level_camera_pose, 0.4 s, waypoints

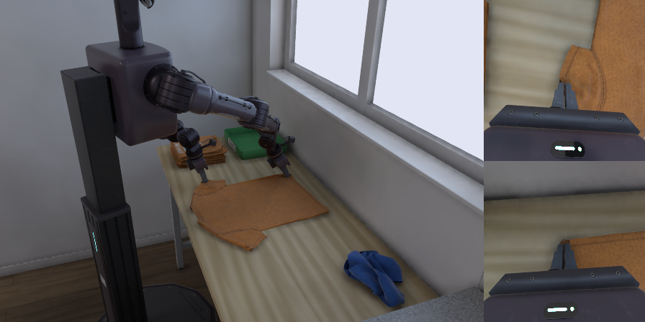R 185 874 1591, 42 89 18, 37 2 -93, 2. L -167 869 1539, 24 97 10, 37 1 -93, 3. Base. Camera 892, -1 45 89, 100 1 0
R546719648542589518537502407002 L458717635524597510537501407003 B500500500

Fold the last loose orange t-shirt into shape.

R547714645538589527537512408001 L461705628523597512536503407002
